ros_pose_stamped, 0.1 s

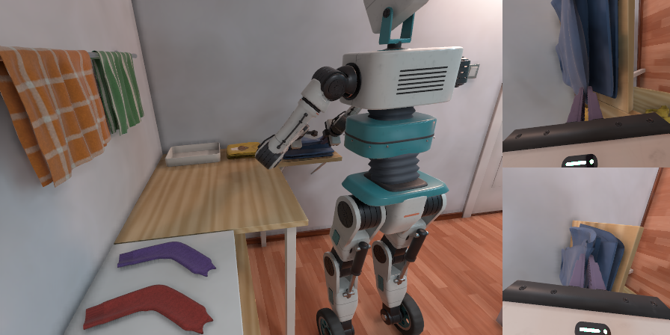R 510 -1 862, 82 -9 -57, -56 6 -82, 8. L 532 194 863, 82 -9 -57, -56 7 -82, 7. Base. Camera -742 685 1322, 90 -19 -40, -24 -97 -6
right_pose: {position: {x: 0.5099, y: -0.0015, z: 0.8622}, orientation: {x: -0.590, y: 0.660, z: -0.348, w: 0.309}}
right_gripper: {position: 0.0081}
left_pose: {position: {x: 0.5319, y: 0.1940, z: 0.8628}, orientation: {x: -0.589, y: 0.661, z: -0.343, w: 0.312}}
left_gripper: {position: 0.0074}
base: {forward: 0.0000, left: 0.0000, turn_left: 0.000}

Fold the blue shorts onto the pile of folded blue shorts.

right_pose: {position: {x: 0.4987, y: -0.0003, z: 0.8520}, orientation: {x: -0.588, y: 0.656, z: -0.354, w: 0.313}}
right_gripper: {position: 0.0057}
left_pose: {position: {x: 0.5216, y: 0.1949, z: 0.8526}, orientation: {x: -0.587, y: 0.658, z: -0.350, w: 0.317}}
left_gripper: {position: 0.0054}
base: {forward: 0.0002, left: 0.0000, turn_left: 0.000}
